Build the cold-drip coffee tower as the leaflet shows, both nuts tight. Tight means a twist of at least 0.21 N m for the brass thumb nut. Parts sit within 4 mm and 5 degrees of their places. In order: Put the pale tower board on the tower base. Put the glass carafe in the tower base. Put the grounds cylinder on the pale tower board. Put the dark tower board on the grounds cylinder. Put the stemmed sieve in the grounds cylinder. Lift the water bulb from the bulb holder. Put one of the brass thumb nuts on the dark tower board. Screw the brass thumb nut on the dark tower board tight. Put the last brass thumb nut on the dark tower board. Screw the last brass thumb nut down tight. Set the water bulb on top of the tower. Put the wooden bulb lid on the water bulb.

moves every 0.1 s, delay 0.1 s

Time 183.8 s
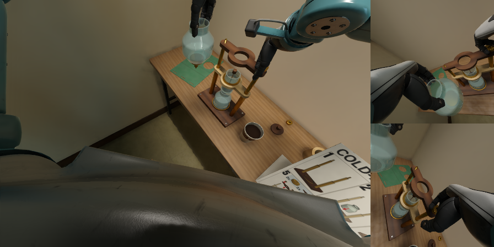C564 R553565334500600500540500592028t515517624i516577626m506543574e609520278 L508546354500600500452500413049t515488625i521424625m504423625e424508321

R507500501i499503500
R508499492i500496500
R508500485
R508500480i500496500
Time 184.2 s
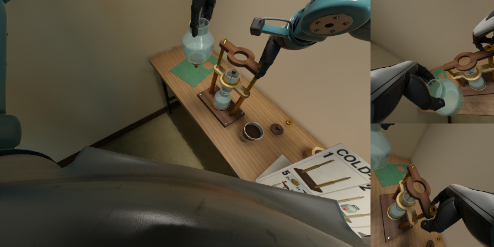C564 R556565332500600501540499592031t515517624i516583626m506543574e612521275 L508546354500600500452500413049t515488625i521424625m504423625e424508321

R506501477i499493499
R503501476i500486499
R497500481i501482499
R492500490i503484499e498495501
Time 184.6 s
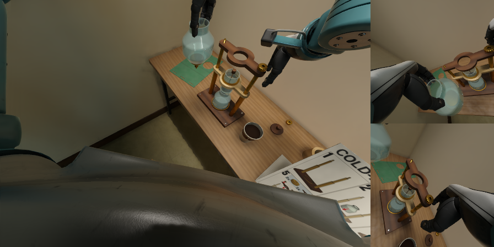C564 R557565324500600501540499592028t515517624i514576625m506543574e615521272 L508546354500600500452500413049t515488625i521424625m504423625e424508322

R491500501i501496500
R492500510i500503501
R492500516
R492500521i500508501
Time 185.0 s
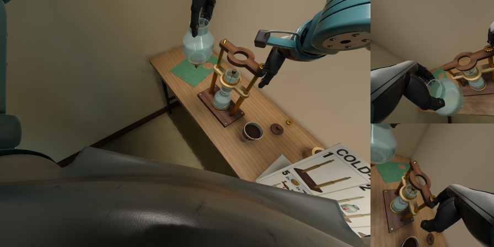C564 R554565327500600500540500592023t515517624i516566624m506543574e612520275 L508545354500600500452500413049t515488625i521424625m504423625e424508322

R495500525i499513501
R501501524i499517502
R506502516i498519502
R508501505
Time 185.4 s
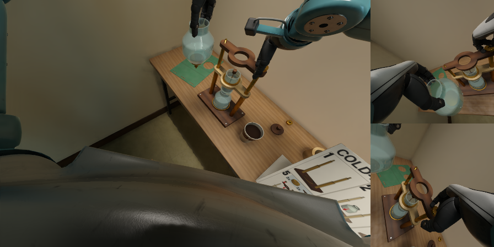C564 R553565335500600500540500592030t515517624i515580626m506543574e609520278 L508546354500600500452500413049t515488625i521424625m504423625e424508321

R507500495i500499500
R508500488i500494500
R508500483
R508500478i500494499
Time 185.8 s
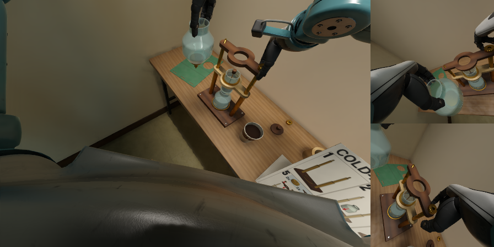C564 R556565331500600501540499592033t515517624i515585626m506543574e612521274 L508546354500600500452500413049t515488625i521424625m504423625e424508321

R504500476i500489499
R499500478i501484499
R493500486i502483499e499494499
R491500497i502491499e496495504
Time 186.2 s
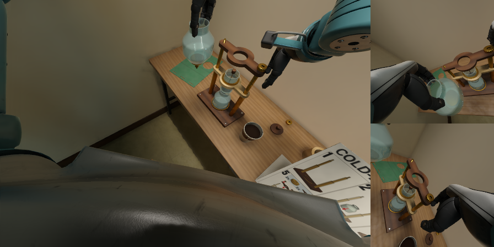C564 R557565324500600501540499592027t515517624i515574625m506543574e615520272 L508546354500600500452500413049t515488625i521424625m504423625e424508322

R492500507i500501501
R492500514i500505501
R492500519
R493500524i499510501
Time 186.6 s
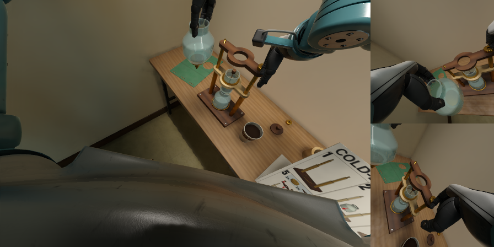C564 R553565328500600500540500592022t515517624i516565624m506543574e611520276 L508546354500600500452500413049t515488625i521424625m504423625e424508322

R498501524i499515502
R504502519i498518502
R506501511i498516501
Ri499503500
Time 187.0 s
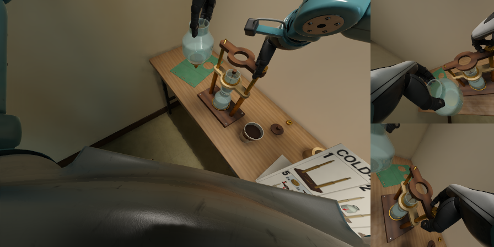C564 R553565335500600500540500592030t515517624i515581626m506543574e608521278 L508546354500600500452500413049t515488625i521424625m504423625e424508321

R500499501i500496500
Ri501494500
hold
hold
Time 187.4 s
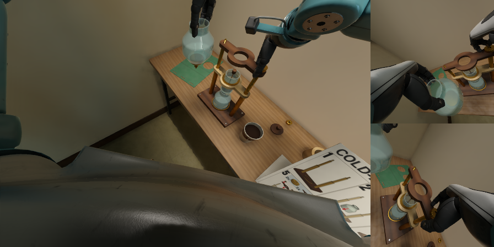C564 R553565336500600500540500592029t515517624i515577626m506543574e609521278 L508546354500600500452500413049t515488625i521424625m504423625e424508321

hold
hold
R500500499
hold
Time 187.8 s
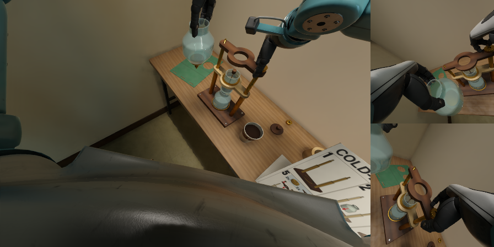C564 R553565336500600500540500592028t515517624i515577626m506543574e609521278 L508546354500600500452500413049t515488625i521424625m504423625e424508321

hold
hold
R503499497
R507499493
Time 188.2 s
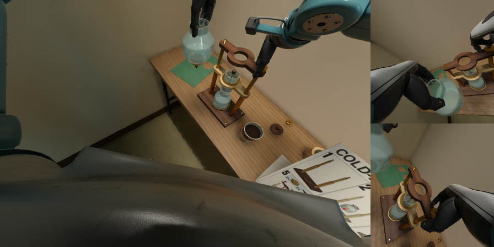C564 R554565335500600500540500592028t515517624i515577626m506543574e609521278 L508546354500600500452500413049t515488625i521424625m504423625e424508321

R509500487
R508500482
R507501477i499495499
R504501475i499488499e508496489
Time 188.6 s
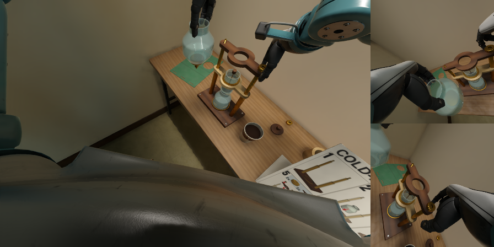C564 R557565329500600501540499592035t515517624i515590625m506543574e613521273 L508546354500600500452500413049t515488625i521424625m504423625e424508321

R498501479i500482499
R493500487i502483499
R492500498i501493500
R492500507i500502501
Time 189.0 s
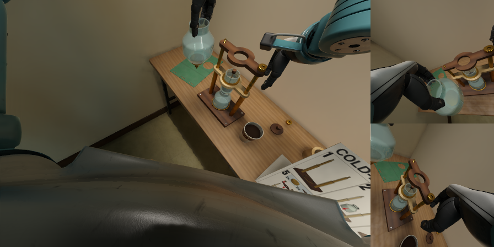C564 R556565324500600501540499592026t515517624i515571624m506543574e614520272 L508546354500600500452500413049t515488625i521424625m504423625e424508321

R492500514i500504501
R492500519i500504501
R494500524i500509501
R498501525i499514501
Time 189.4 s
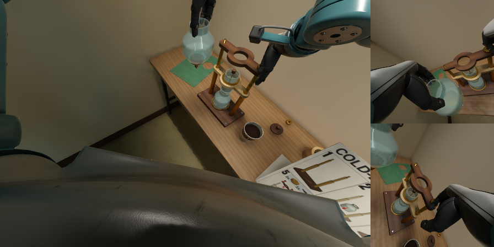C564 R552565330500600500539500592022t515517624i516564624m506543574e610520277 L508545354500600500452500413049t515488625i521424625m504423625e424508322

R504501519i499518502
R508501509i498516501
R508500498i499503500
R508500490i500496500
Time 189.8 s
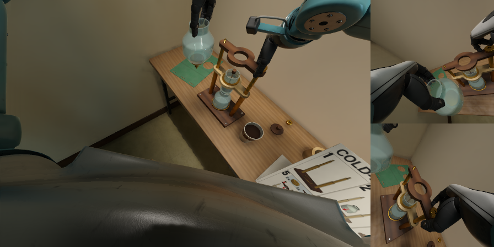C564 R554565335500600500540500592031t515517624i515582626m506543574e610520277 L508546354500600500452500413049t515488625i521424625m504423625e424508322

R508500484
R508500479i500495500
R505500476i500490499
R501500477i500484499
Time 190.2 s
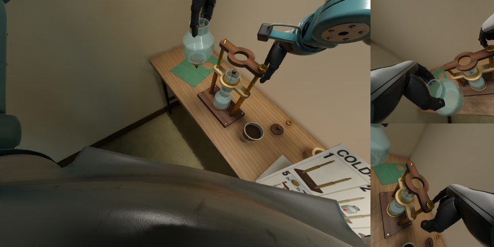C564 R558565327500600501540499592035t515517624i513589625m506543574e614521272 L508546354500600500452500413049t515488625i521424625m504423625e424508321

R495500483i502481499
R492500493e498496502
R492501504i500500501e493495507
R492501512i500504501
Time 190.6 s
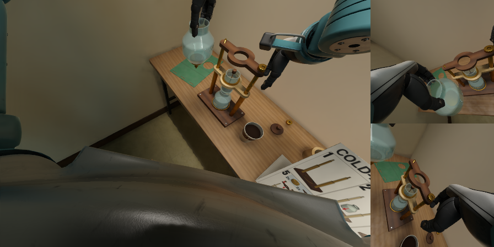C564 R556565324500600500540500592026t515517624i515572625m506543574e614520273 L508546354500600500452500413049t515488625i521424625m504423625e424508321

R492499517
R492500522i500507501
R495501525i500511501
R499502523i499517502
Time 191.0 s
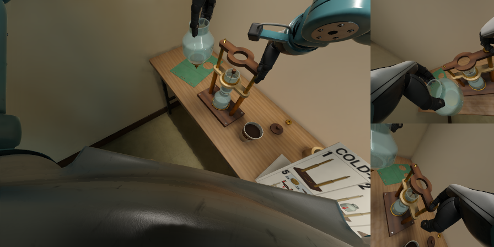C564 R552565332500600500539500592021t515517624i516562623m506543574e610520278 L508545354500600500452500413049t515488625i521424625m504423625e424508322

R502501516i499521502
R503501508i499514501
R505500503i500499500
R510500503i500494500
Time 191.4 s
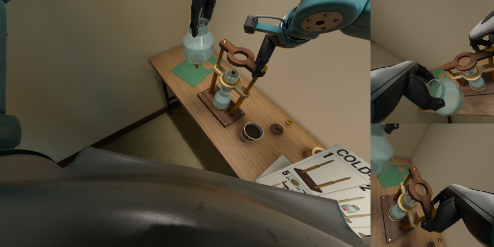C564 R553565336500600500540500592031t515517624i515583626m506543574e609520279 L508546354500600500452500413049t515488625i521424625m504423625e424508322

R513501502
R513502501
R507501500
hold
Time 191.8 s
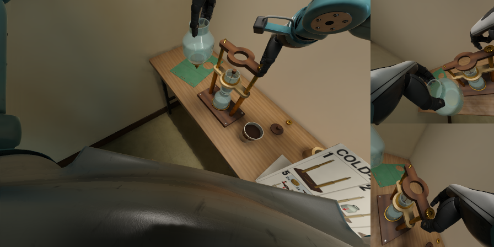C564 R558566336500600500540500592028t515517624i515577626m506543574e611521276 L508546354500600500452500413049t515488625i521424625m504423625e424508322

R500500500
hold
hold
hold
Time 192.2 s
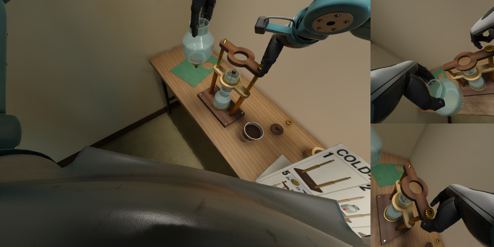C564 R558566336500600500540500592028t515517624i515577626m506543574e611521276 L508546354500600500452500413049t515488625i521424625m504423625e424508321

Rt500504500i500495500
hold
Rt500504500i500495500
Rt500504500i500494500
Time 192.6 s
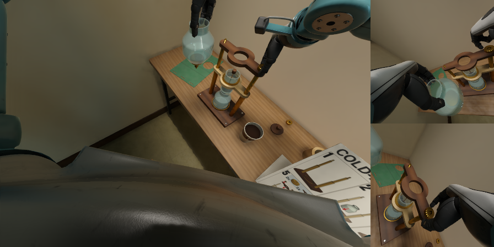C564 R558566336500600500540500592023t515520624i515572626m506543574e611521276 L508546354500600500452500413049t515488625i521424625m504423625e424508321

Rt500504500i500494500
Rt500504500i500494500
Rt500505500i500499500
Rt500505500
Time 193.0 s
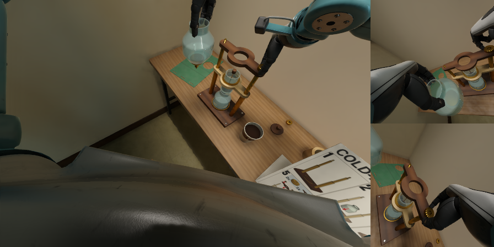C564 R558566336500600500540500592016t515525625i515568626m506543574e611521276 L508546354500600500452500413049t515488625i521424625m504423625e424508321

Rt500505500
Rt500503499i500492498
Rt501512496i502482495m500500498
Rt502524491i504472490m500500497
Rt503531488i506467486m500500497
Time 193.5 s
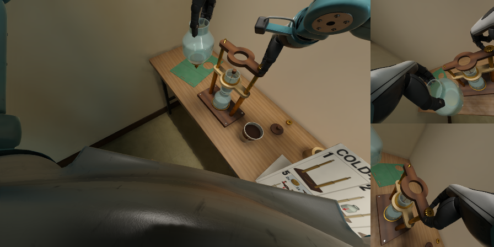C564 R558566336500600500540500592013t515527624i515567626m506543572e611521275 L508546354500600500452500413049t515488625i521424625m504423625e424508321

Rm500500497
Ri506467486m500500497
Rm500500497
Rm500500497
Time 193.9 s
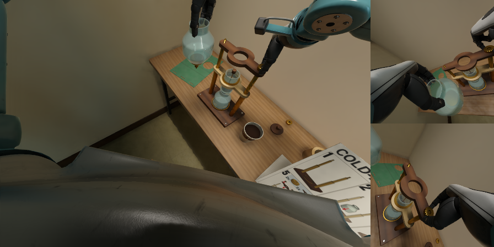C564 R558566336501600501540499592012t515528624i515566626m506543568e611521276 L508546354500600500452500413049t515488625i521424625m504423625e424508322

hold
Rm500500497
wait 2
R498499501500507500500m500501498
R498499501500515500500
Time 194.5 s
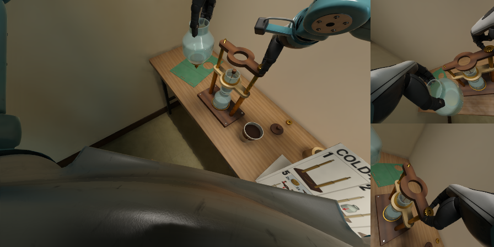C564 R558566336501600501541499591012t515528624i515566626m506543564e611521276 L508546354500600500452500413049t515488625i521424625m504423625e424508322

R498499501500519501500e487494512
R499499501500519501500t505530488m500501499
R499499501500512500500
Rt509530488i504470487
